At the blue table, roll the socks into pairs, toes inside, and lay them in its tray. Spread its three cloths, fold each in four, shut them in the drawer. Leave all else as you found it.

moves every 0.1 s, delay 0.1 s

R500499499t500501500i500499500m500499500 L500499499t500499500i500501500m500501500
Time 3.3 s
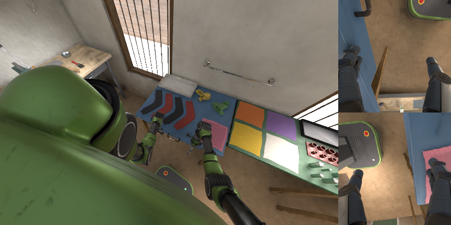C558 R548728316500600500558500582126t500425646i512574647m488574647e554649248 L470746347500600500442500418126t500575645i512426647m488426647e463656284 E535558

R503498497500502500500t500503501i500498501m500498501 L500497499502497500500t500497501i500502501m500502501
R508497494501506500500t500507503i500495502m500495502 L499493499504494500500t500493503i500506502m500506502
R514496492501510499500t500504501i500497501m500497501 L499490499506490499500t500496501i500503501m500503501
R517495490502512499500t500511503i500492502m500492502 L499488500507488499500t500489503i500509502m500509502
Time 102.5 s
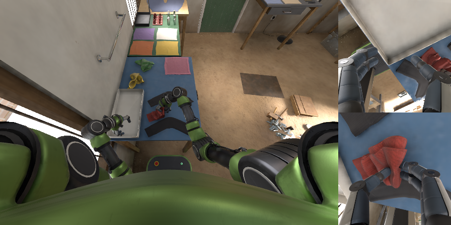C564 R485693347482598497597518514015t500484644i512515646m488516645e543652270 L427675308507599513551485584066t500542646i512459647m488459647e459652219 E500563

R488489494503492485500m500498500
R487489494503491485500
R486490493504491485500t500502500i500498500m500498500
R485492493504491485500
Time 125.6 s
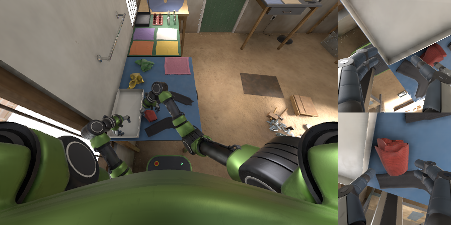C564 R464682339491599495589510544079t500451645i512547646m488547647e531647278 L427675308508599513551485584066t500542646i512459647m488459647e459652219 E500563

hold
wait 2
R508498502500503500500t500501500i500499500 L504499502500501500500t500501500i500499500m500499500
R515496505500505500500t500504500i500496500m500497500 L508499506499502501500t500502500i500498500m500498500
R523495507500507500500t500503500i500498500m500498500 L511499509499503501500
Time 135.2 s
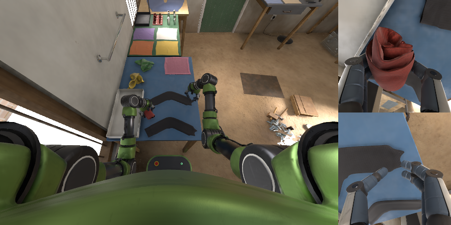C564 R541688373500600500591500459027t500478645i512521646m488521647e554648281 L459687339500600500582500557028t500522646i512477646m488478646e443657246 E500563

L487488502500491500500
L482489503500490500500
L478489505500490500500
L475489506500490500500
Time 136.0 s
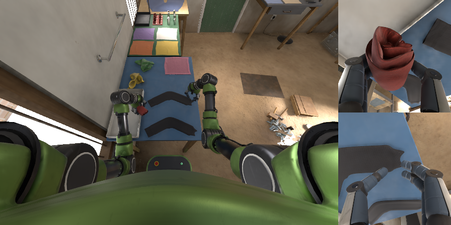C564 R541688373500600500591500459027t500478645i512521646m488521647e554648281 L446680342501600500568500574028t500522646i512477646m488478646e442656250 E500563

L476498508500490501500
L477499508500491500500
L478500508501491500500
L479501508501492500500
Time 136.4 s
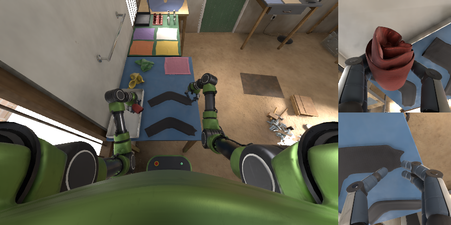C564 R541688373500600500591500459027t500478645i512521646m488521647e554648281 L437679345500600499558500581028t500522646i512477646m488478646e441656253 E500563

L480502509500492501500
L481502509500492501500
L481503510500492501500
L482504510501493500500
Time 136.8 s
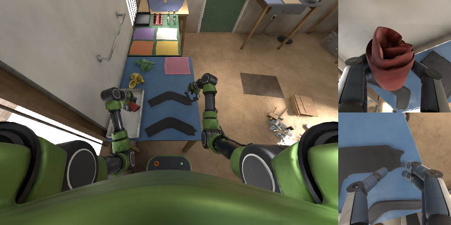C564 R541688373500600500591500459027t500478645i512521646m488521647e554648281 L430680349500600500550500587028t500522646i512477646m488478646e440656255 E500563

L483504510501493500500
L484505509500493500500
L485505509500493500500
L485506509500494500500
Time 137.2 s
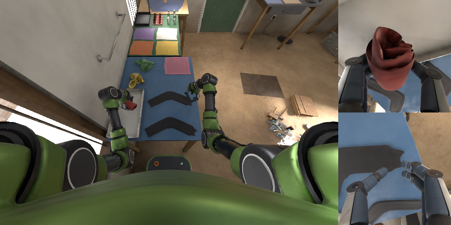C564 R541688373500600500591500459027t500478645i512521646m488521647e554648281 L424681352500600500542500591028t500522646i512477646m488478646e438655258 E500563

L486505509501494500500
L488506508500495501500
L492504505500496501500
L496502502
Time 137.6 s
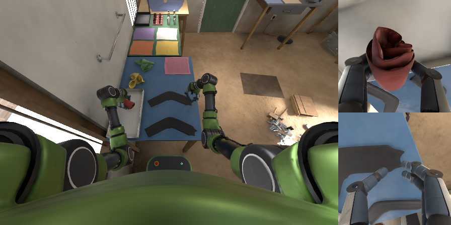C564 R541688373500600500591500459027t500478645i512521646m488521647e554648281 L419684356500600500535500594028t500522646i512477646m488478646e437655261 E500563

hold
hold
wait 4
L500502502
L500506505500499499500
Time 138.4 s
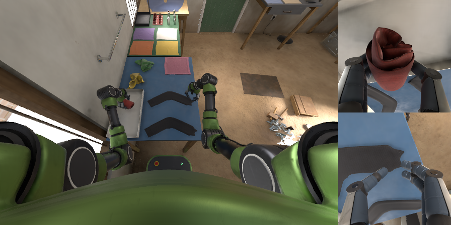C564 R541688373500600500591500459027t500478645i512521646m488521647e554648281 L418684356499600500534500594028t500522646i512477646m488478646e437655261 E500563

L501509508
L501511509500499500500
L501513510501499500500
L501514511501498500500
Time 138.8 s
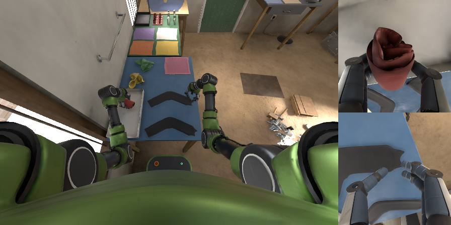C564 R541688373500600500591500459027t500478645i512521646m488521647e554648281 L418687359500600499533501594028t500522646i512477646m488478646e436654263 E500563

L501514512
L501514512500498500500
L501514513
L501514512
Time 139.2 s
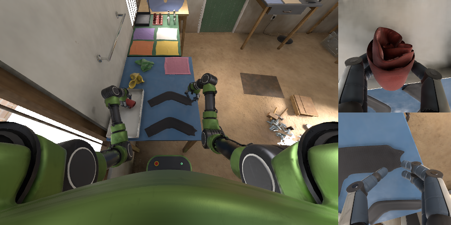C564 R541688373500600500591500459027t500478645i512521646m488521647e554648281 L418692363500600500531500595028t500522646i512477646m488478646e436654265 E500563

L501513511
L501512511
L501510510
L501509508
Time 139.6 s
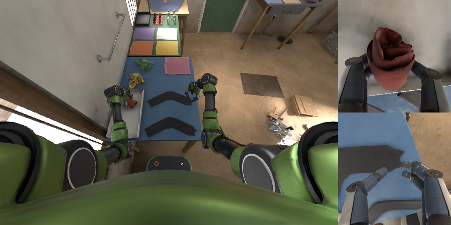C564 R541688373500600500591500459027t500478645i512521646m488521647e554648281 L418698368500600500530500595028t500522646i512477646m488478646e435653268 E500563

L500506505
hold
L500500500
hold
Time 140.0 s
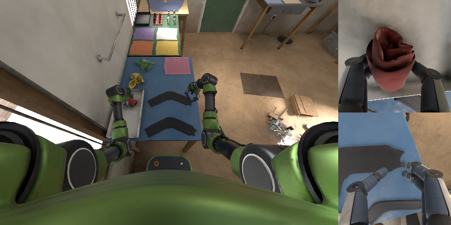C564 R541688373500600500591500459027t500478645i512521646m488521647e554648281 L418700370500600500530500595028t500522646i512477646m488478646e435652270 E500563

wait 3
Lt500504500i500496501m500496501
Lt500517501i500484501m500484501
Lt500526500i500475500m500474500
Lt500524499i500475500m500475499
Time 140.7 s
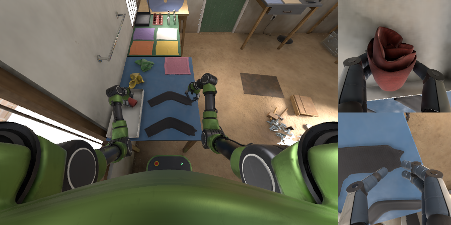C564 R541688373500600500591500459027t500478645i512521646m488521647e554648281 L418700370500600500530500595044t500531647i512471647m488470647e435652270 E500563

Li500478499m500479498
Li500484498m500485498
Li500489499m500496500
Lt500501500m500502500
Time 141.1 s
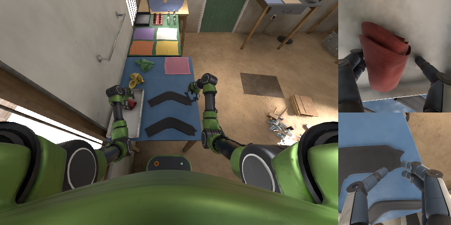C564 R541688373500600500591500459027t500478645i512521646m488521647e554648281 L418700370500600500530500595088t500551645i512446646m488446646e435652270 E500563

Li500498500m500505501
Li500501500
Li500503500m500503501
Li500504500
Li500505500m500502500
Li500505501m500502500
hold
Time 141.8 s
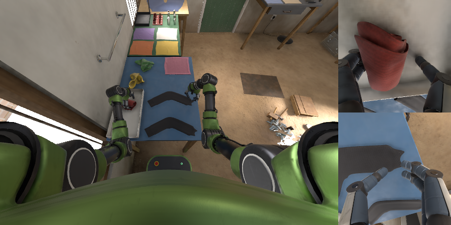C564 R541688373500600500591500459027t500478645i512521646m488521647e554648281 L418700370500600500530500595086t500551645i512446646m488450647e435652270 E500563

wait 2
Li500502500
hold
L500497499t500501500m500499500
R500500499 L500490499500501500500i500501501
R500501499 L501483499t500502500i500500501m500498500
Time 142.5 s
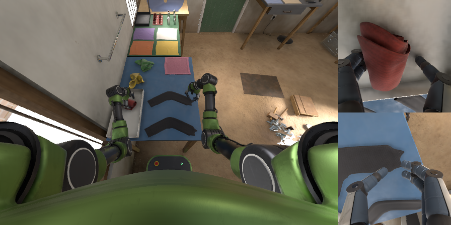C564 R541688373500600500591500459027t500478645i512521646m488521647e554648281 L418700370500600500530500595084t500551645i512449646m488451647e435652270 E500563

R500502499 L501478500500502500500t500501500i500499500
R500503499 L502477499t500502500i500498500m500498500
R500503499 L502477499500502500500m500498500
R500503499 L503479499500503500500t500499500i500501500m500501500
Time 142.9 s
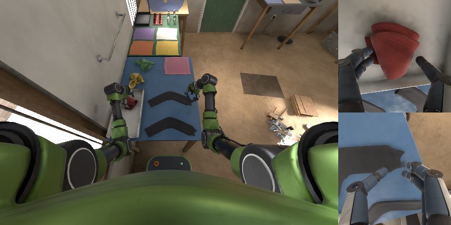C564 R541688373500600500591500459027t500478645i512521646m488521647e554648281 L419694370500600500532500595087t500553645i512449647m488449647e435652271 E500563

R500502499 L504482500500506500500i500501500m500501500
R501503499 L507484500500508500500t500499500i500499500m500501500
R501503499 L512486500500510500500t500495500i500503500m500503500
R501503499 L518486500500512500500t500498500i500501500m500502500
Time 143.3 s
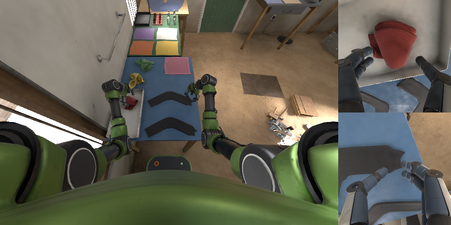C564 R541690373500600500591500459027t500478645i512521646m488521647e554648281 L420687370500600500537500593086t500552645i512449647m488449647e435651273 E500563

R500503499 L524488501500513500500t500495500i500504500m500505500
R500504499 L528488501500514500500t500495500i500505500m500505500
R500504499 L531490501500514500500t500495500m500505500
R500504499 L531492501500514500500t500495500i500510500m500505500
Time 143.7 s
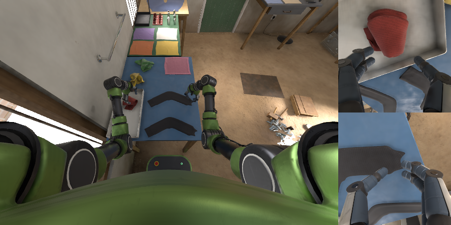C564 R541691373500600500591500459027t500478645i512521646m488521647e554649281 L427683371500600500551500586078t500547645i512452647m488453647e436651274 E500563

R500503499 L531494501500514500500t500495500i500505500m500505500
R500503499 L530496501500513499500t500495500i500510500m500505500
R500503499 L528499500500512499500t500495500i500505500m500505500
R500504499 L526503500500512499500t500495500i500505500m500510500
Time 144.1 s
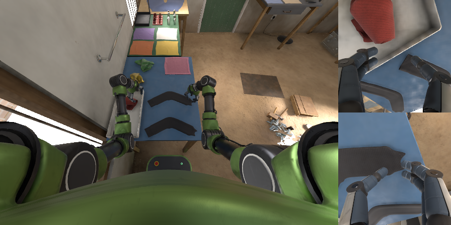C564 R541692373500600500591500459027t500478645i512521646m488521647e554649280 L438681371500600500565501576065t500542645i512460647m488459647e438650276 E500563

R500504499 L524506500500512500500t500495500i500505500m500505500
R500503499 L523509500500511500500t500495500i500505500m500505500
R500503499 L523511499500511500500t500495500i500505500m500505500
R500503499 L522513499500510499500t500495500i500505500m500505500
